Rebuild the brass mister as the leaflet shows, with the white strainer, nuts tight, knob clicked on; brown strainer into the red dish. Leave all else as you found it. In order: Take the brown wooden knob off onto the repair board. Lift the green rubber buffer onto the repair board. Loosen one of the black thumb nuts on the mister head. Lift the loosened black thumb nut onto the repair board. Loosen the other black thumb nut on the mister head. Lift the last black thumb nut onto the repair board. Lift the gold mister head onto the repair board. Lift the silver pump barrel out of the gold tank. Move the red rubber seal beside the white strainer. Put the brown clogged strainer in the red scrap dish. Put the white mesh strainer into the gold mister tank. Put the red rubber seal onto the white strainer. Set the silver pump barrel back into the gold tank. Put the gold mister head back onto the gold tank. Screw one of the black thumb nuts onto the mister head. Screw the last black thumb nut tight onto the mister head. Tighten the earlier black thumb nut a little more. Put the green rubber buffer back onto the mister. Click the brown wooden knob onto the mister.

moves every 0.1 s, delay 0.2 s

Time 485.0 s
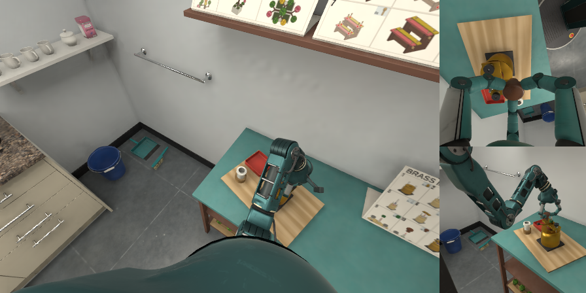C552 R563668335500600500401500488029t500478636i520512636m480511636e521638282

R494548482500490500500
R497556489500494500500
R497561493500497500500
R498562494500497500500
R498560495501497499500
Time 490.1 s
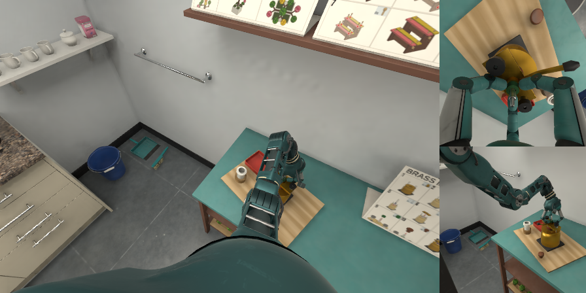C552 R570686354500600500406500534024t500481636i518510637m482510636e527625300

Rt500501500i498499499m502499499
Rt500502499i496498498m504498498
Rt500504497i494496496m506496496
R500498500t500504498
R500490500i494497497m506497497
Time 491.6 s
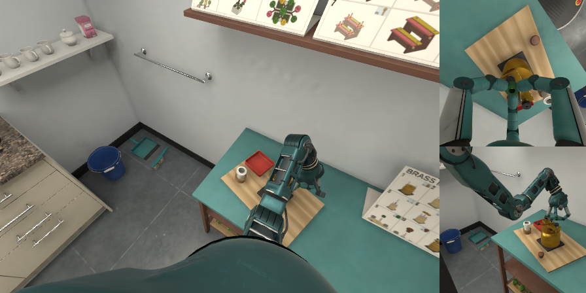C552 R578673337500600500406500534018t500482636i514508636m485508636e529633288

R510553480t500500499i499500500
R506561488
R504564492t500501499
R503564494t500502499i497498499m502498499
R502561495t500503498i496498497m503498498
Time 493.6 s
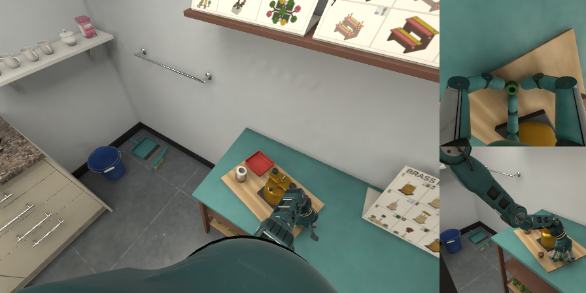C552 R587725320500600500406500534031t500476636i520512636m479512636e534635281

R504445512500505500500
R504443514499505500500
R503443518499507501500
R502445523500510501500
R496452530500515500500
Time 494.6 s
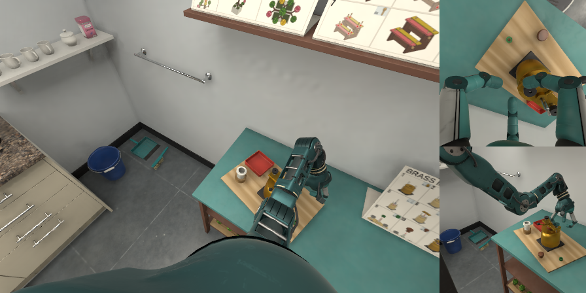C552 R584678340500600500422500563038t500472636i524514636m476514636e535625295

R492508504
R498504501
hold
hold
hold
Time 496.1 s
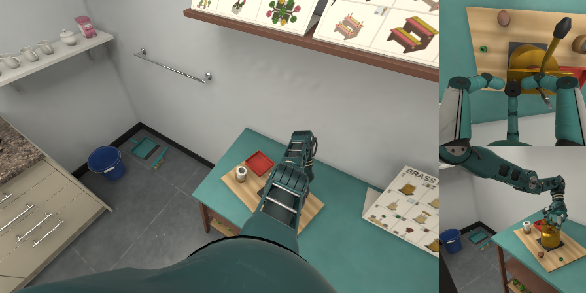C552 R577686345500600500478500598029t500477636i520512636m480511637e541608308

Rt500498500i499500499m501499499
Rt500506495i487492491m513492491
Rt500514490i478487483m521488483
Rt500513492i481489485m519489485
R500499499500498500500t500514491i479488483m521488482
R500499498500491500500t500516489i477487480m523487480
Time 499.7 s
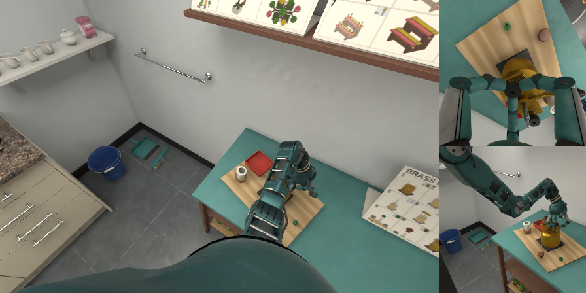C552 R577686346500600500407500537026t500478634i519511635m482511636e530630293

R500500500500555500500t500502502i499500502m501499502
R501499499499544500500t500503500i497498499m503498499
R501499499499530500500t500510495i488493492m512493492
R500499499500515500500t500515490i481489485m518489485
Rt500512493i484491488m516491488
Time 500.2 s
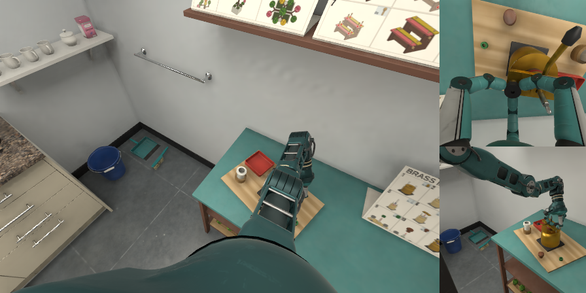C552 R577686345500600500470500595024t500479636i518510635m483510635e539612306

Rt500509494i487493491m513493491
Rt500507496i490494493m510494493
Rt500505497i492496495m508495495
Rt500503497i494497496m506497496
R500499500500495500500t500502499i496498498m504498498
R500499500500486500500t500502499i497498498
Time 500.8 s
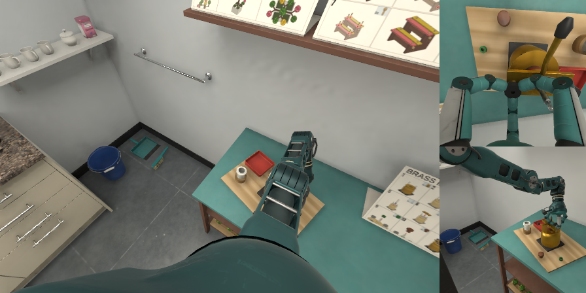C552 R577686345500600500478500597022t500481635i517510635m484510635e541608308

R500499500500472500500t500502499m503498498
R500499500500457500500
R499499500500447500500
R499499500500443500500
R500499499500450500500t500501499i498499499m502499499
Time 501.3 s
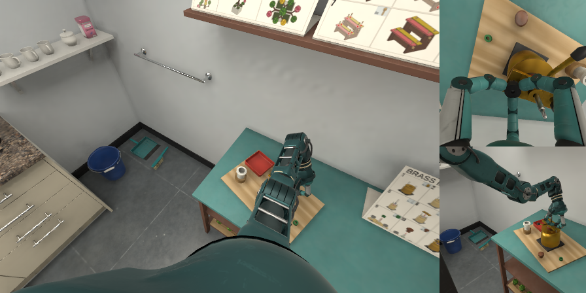C552 R577686345500600500435500576023t500480635i518510635m483510635e536618303

R500499499500463500500t500501500i500500501m501500500
Rt500499500i501500500m499500500
R500500500501504500500t500498500i502501500m499501500
R500500500501526500500t500497499i502501499m498501499
R500500500500544500500
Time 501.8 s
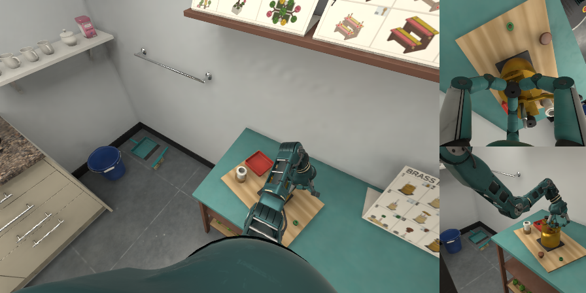C552 R577686345500600499403500523026t500479636i518511636m482511636e529631292

R500500501500553500500t500499500
R500500501500556500500
R500500500499550500500t500501501i500500501m500500501
R501499499499538500500t500505498i494497497m506497497
Rt500513493i485491490m515491490
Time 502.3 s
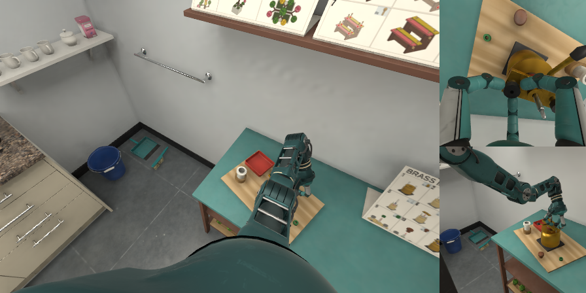C552 R577686346500600501452500588030t500476635i520512635m480511635e536619302

R500499499500495500500t500518488i477487481m522487481
R500498500500474500500t500513492i482490487m517490488
R500498500500456500500t500510494i485492490m514492491
R500498500500446500500t500509495i487493492m512493492
R500499500500443500500t500508495i489494493m510494493
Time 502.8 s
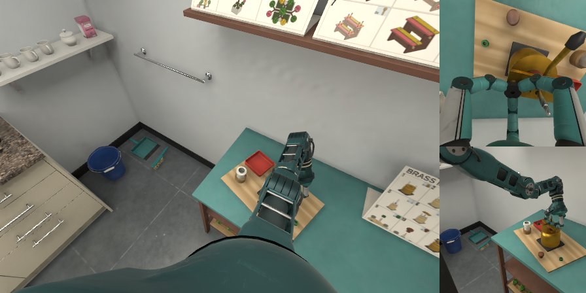C552 R577686345500600500451500587021t500481634i516509634m484509634e538614305

R500499499500450500500t500504498i494497497m505497497
R500499499500463500500t500500499i499500500m501500500
Rt500499499i500500499m500500499
R500500499501504500500t500499499i501500499m500500499
R500500500501526500500t500498500i501501499m499500499
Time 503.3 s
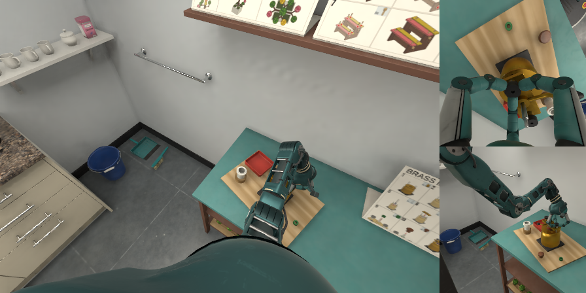C552 R577686345500600499403500523024t500480635i518510635m483510635e529630292

R500500500500544500500t500499500
R500500500499554500500t500499500
R500500500499557500500
R501499500499550500500t500500502i502501502m498501502
R501499499500537500500t500507498i493496497m507496497
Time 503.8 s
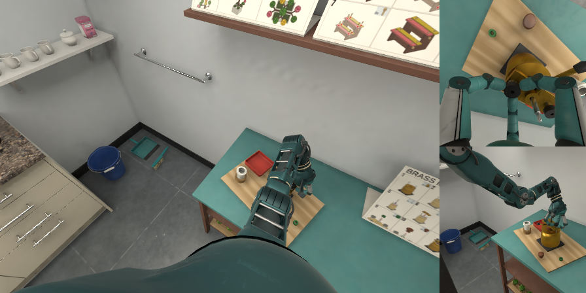C552 R577686346500600500436500577027t500478635i519511634m482511634e534622300

R500499499500517500500t500514493i484491490m516491490
R499499499500495500500t500517488i479488483m521488483
R499499500500474500500t500513492i483490487m516491488
R499499500500457500500t500510494i486492491m513493491
R499498500500446500500t500507496i489494494m510494494
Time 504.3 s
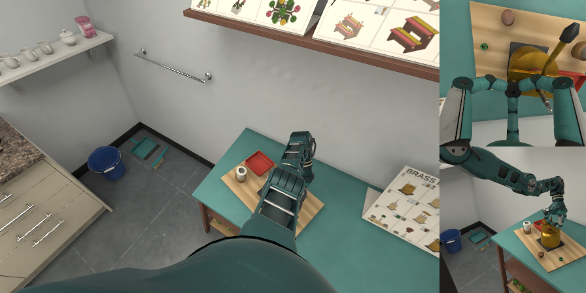C552 R577686345500600500465500594021t500482634i517510634m484509634e540611307

R499499500500442500500t500506496i492495495m507496495
R500499499500449500500t500503498i495497497m504498497
R500499499500462499500t500501500i499500500m501500500
R500499499501483499500t500499500i500500499m500500499
R500500500501504499500t500499499i501500499m500500499
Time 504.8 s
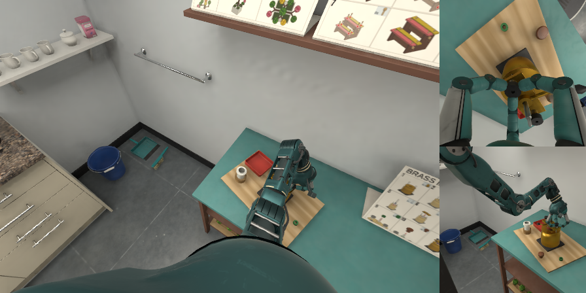C552 R577686345499600499405500531023t500481635i517510635m483510635e530628294

R500500500500525500500t500498499i501501499m499500499
R500500500500543500500
R500500500500554500500
R501500500500557500500
R501499500500550500500t500500501i501501502m498501502
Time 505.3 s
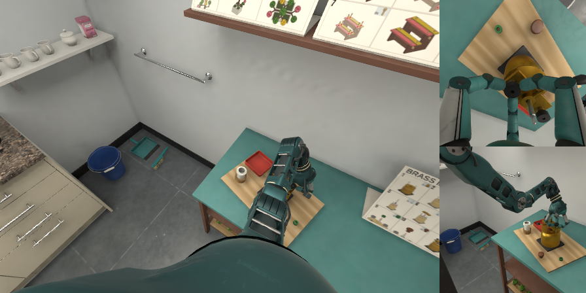C552 R577686346500600500421500562027t500478635i519511635m481511635e532626297

R501499499500537500500t500507498i493496497m506496497
R500499499500522500500t500513493i485491490m515491490
R499499500500510500500t500516490i480489484m520489485
Rt500512493i484491488m516491489
Rt500509495i488493492m512493492
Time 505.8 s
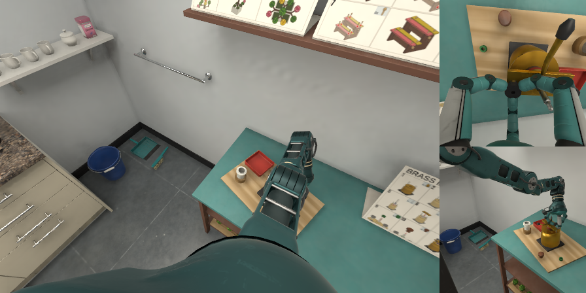C552 R577686345500600500477500597021t500481635i517510634m484509634e541609308

R500498500t500505497i493496496m507496496
Rt500503498i496498498m504498498
Rt500502498i497498498m503498498
R500498500t500501499i498499499m502499499
hold
hold
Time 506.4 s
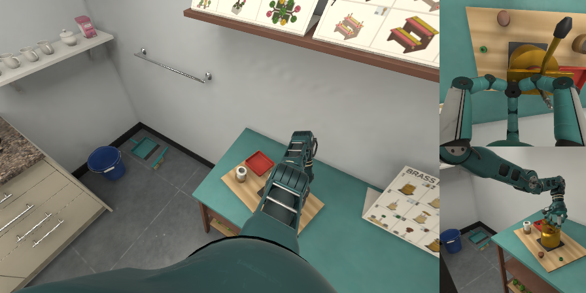C552 R577686345500600500478500598023t500481635i517510635m483510635e541608308

hold
R500499500500490500500
R500499500500479500500
R499499500500463500500m502499499
R499499500500451500500
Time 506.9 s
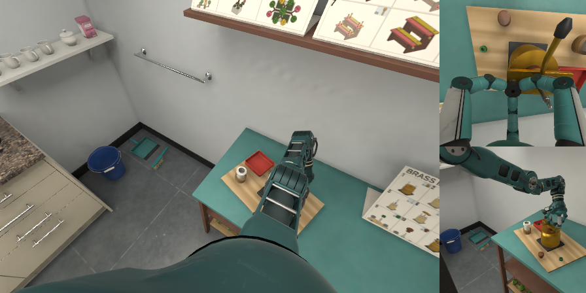C552 R577686345500600500473500596024t500480636i518510636m483510635e540610307

R499499500500444500500
R500499500500445500500
R500499500500456499500t500501499i499500499m501500499
R500499500500471499500t500499500i501500500m499500500
R500499500500494500500t500498500i501501500m499501500
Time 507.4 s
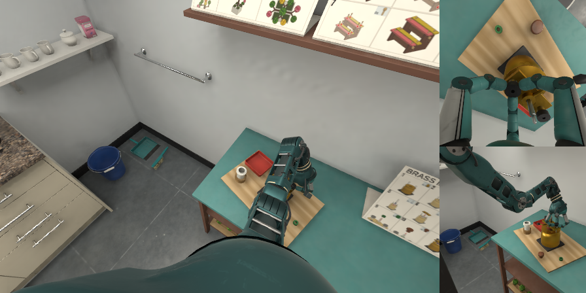C552 R577686345499600500411499545024t500480636i518510636m483510635e531627295

R500500500501515500500t500498500i502501500m498501500
R500501500501535500500t500498500
R499501500500549500500t500498500
R500500501499556500500m499501500
R500499500499555500500t500503501i498499501m502499501
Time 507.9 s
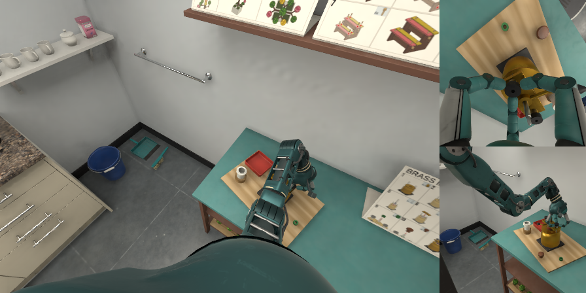C552 R577686346500600501411500545029t500477636i520512636m481511636e531628295

R501499499499544500500t500503500i497498499m502499499
R501499498500529500500t500508496i489494494m510494494
R500499499500506500500t500512492i485491488m515491489
R500499500500485500500t500510494i487492490m513493491
R499498500500464500500i487493491m513493492
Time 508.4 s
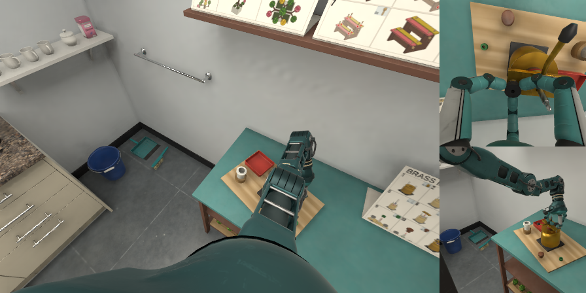C552 R577686345500600500473500596024t500480636i518510636m483510635e540610307

R499498500500450500500t500506498i492495496m508495496
R499499500500444500500t500505498i493496497m507496497
R500499500500444500500t500503498i495497497m505497497
R500499500500455500500t500501499i498499499m502499499
R500499500500471499500t500500499i500500499m500500499
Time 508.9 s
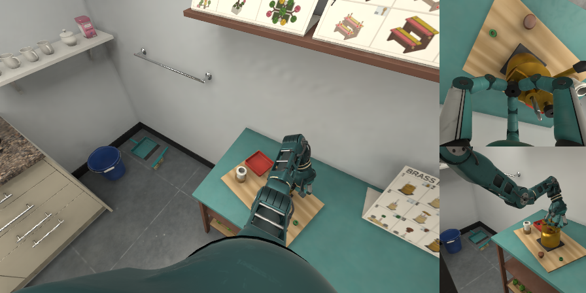C552 R577686346500600500421500562022t500481636i517510636m483510635e532624298

R500500500500494499500t500499499i501500499m499500499
R500500500501515500500t500498499i501501499m499501499
R500500500501535500500m498501499
R500500500500549500500i501501500m499501500
R500499501499556500500t500499500
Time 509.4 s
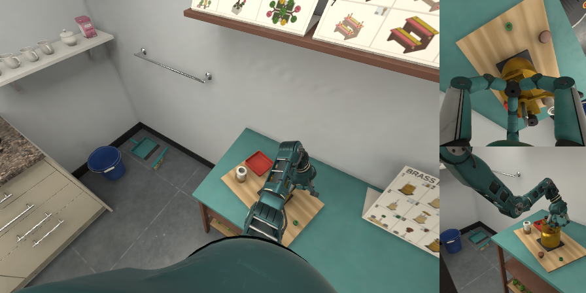C552 R577686346500600500405500531026t500479635i519511636m482511635e530630293

R501499500499555500500t500502501i499499501m501500502
R501499499500544500500t500503500i497498499m503498500
R500499499500529500500t500510495i487493492m512493492
R499499499500506500500t500515490i481489484m519489485
R500499500500485500500t500512492i483490487m516491488
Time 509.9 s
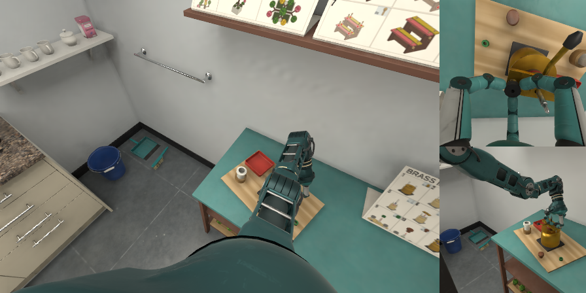C552 R577686345500600500465500594026t500479636i519511636m481511636e539613306

R500498500500464500500t500508495i489493492m511494492
R500498500500450500500t500504498i493496496m507496496
R499498500500444500500i494496496m506497496
R500499500500445500500t500503498i495497497m504498497
R500499500500456500500t500501499i498499499m502499499
